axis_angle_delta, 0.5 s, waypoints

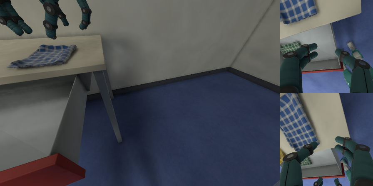R 633 -201 930, 12 12 -99, -71 -68 -17, 43, tips 0 -31 146, 12 30 146, -12 30 147. L 517 -80 928, 12 12 -99, -71 -69 -16, 44, tips 0 31 145, 12 -30 147, -12 -30 147. Base. Head -46 40. Camera 159 -61 954, 53 -55 -64, -72 -70 0

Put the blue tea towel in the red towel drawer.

right position: 0.0 -0.1 0.0; rotation: 0.94 -0.25 0.22 0.1; thumb: 0.0 0.0 0.0; index: 0.0 0.0 0.0; middle: 0.0 0.1 0.0
left position: 0.1 -0.1 -0.1; rotation: 0.97 0.08 0.22 0.1; gripper: 4.4; thumb: 0.0 0.1 0.0; index: 0.0 0.0 0.0; middle: 0.0 0.0 0.0
base: 3.6 -7.9 6.1
head: 0.9 0.1
